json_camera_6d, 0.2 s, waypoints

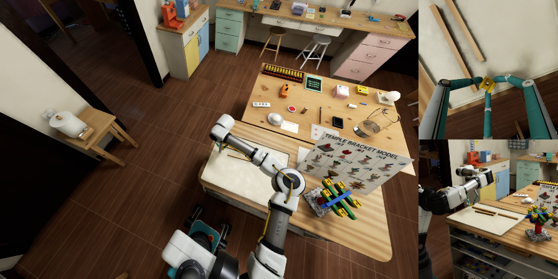R 81 60 958, 1 48 88, -97 23 -12, 31, tips 0 -22 199, 19 10 199, -20 11 199. Base. Camera 932, 0 -48 -88
{"arm": {"position": [0.081, 0.060, 0.958], "rotation": [0.259, 0.848, -0.463, -0.966, 0.230, -0.118], "gripper": 0.031, "thumb": [0.000, -0.022, 0.199], "index": [0.019, 0.010, 0.199], "middle": [-0.020, 0.011, 0.199]}, "base": [0.000, 0.000, 0.000]}

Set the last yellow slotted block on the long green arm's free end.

{"arm": {"position": [0.103, 0.068, 0.944], "rotation": [0.267, 0.846, -0.462, -0.964, 0.237, -0.124], "gripper": 0.016, "thumb": [0.000, -0.019, 0.198], "index": [0.013, 0.008, 0.197], "middle": [-0.014, 0.008, 0.197]}, "base": [0.000, 0.000, 0.000]}
